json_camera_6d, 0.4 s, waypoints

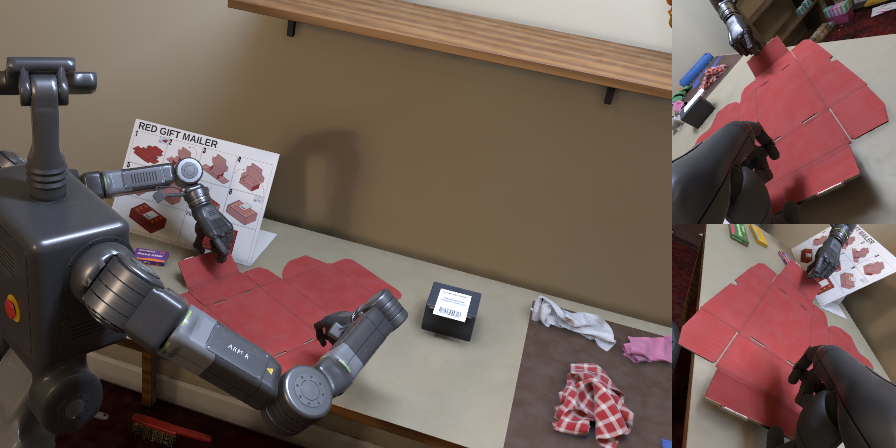R -10 283 1701, -16 83 53, -59 -51 63, 33, tips 17 13 108, 16 78 108, 6 43 74, -10 41 66, -22 39 59. L -312 88 1977, -6 90 44, -73 -34 59, 32, tips 15 -14 107, 16 -78 107, 6 -44 74, -10 -40 66, -22 -39 60. Base. Camera 1114, 12 -87 -48
{"right": {"position": [-0.010, 0.283, 1.701], "rotation": [-0.794, 0.208, -0.571, -0.585, -0.514, 0.627], "gripper": 0.033, "thumb": [0.017, 0.013, 0.108], "index": [0.016, 0.078, 0.108], "middle": [0.006, 0.043, 0.074], "ring": [-0.010, 0.041, 0.066], "little": [-0.022, 0.039, 0.059]}, "left": {"position": [-0.312, 0.088, 1.977], "rotation": [-0.676, 0.288, -0.678, -0.734, -0.335, 0.590], "gripper": 0.032, "thumb": [0.015, -0.014, 0.107], "index": [0.016, -0.078, 0.107], "middle": [0.006, -0.044, 0.074], "ring": [-0.010, -0.040, 0.066], "little": [-0.022, -0.039, 0.060]}, "base": [0.000, 0.000, 0.000]}

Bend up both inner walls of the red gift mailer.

{"right": {"position": [-0.012, 0.246, 1.703], "rotation": [-0.800, 0.206, -0.564, -0.576, -0.527, 0.625], "gripper": 0.029, "thumb": [0.015, 0.015, 0.107], "index": [0.017, 0.073, 0.108], "middle": [0.006, 0.043, 0.073], "ring": [-0.010, 0.041, 0.067], "little": [-0.021, 0.039, 0.059]}, "left": {"position": [-0.289, 0.069, 1.955], "rotation": [-0.668, 0.290, -0.685, -0.742, -0.326, 0.585], "gripper": 0.029, "thumb": [0.016, -0.015, 0.107], "index": [0.016, -0.073, 0.108], "middle": [0.007, -0.043, 0.074], "ring": [-0.011, -0.040, 0.066], "little": [-0.021, -0.038, 0.060]}, "base": [0.000, 0.000, 0.001]}
